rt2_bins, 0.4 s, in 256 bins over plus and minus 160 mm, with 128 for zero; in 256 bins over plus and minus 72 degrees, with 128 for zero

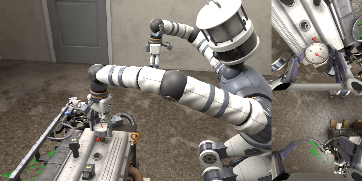R 440 -301 712, 0 0 -100, 0 100 0, 120. L 612 136 630, 0 0 -100, 87 -49 0, 65. Camera 397 816 1167, 11 -88 -46, -99 -13 1

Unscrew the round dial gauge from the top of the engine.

0 128 128 128 128 128 128 0 128 128 128 128 128 217 136
